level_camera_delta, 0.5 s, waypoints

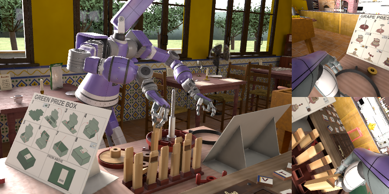R 57 375 1153, -19 94 -29, 83 0 -55, 2, tips 15 36 124, 25 53 126, 6 54 125, -10 34 65. L 376 482 1726, -5 82 -57, -100 0 9, 68, tips 15 -5 125, 24 -88 125, 6 -88 125, -10 -41 65. Base. Camera 616, 1 22 98, 100 -3 0

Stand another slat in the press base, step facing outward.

R520494586501431500498t506540477i493478488m498481489r500500500 L500500500500500500501t500500500i500500500m500499500r500500500 B500500500
